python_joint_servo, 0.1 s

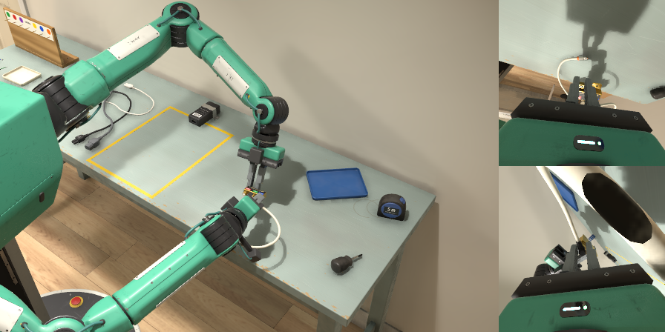R joints 61 -9 -73 69 -86 34 -100, 551 368 911, -4 94 -33, -51 -30 -80, 17. L joints -50 107 35 102 -56 65 -75, 513 428 896, -2 -42 -91, 100 3 -4, 11. Torso joints 571. Camera 991 -479 1836, -36 67 -65, 88 47 -1
right.servo_j([1.061, -0.148, -1.267, 1.199, -1.503, 0.596, -1.742])
right.gripper.move(0.017)
left.servo_j([-0.873, 1.872, 0.606, 1.776, -0.983, 1.139, -1.317])
left.gripper.move(0.011)
torso.move(0.571)

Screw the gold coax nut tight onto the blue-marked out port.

right.servo_j([1.056, -0.148, -1.260, 1.204, -1.523, 0.604, -2.190])
right.gripper.move(0.026)
left.servo_j([-0.872, 1.872, 0.606, 1.776, -0.983, 1.139, -1.318])
left.gripper.move(0.000)
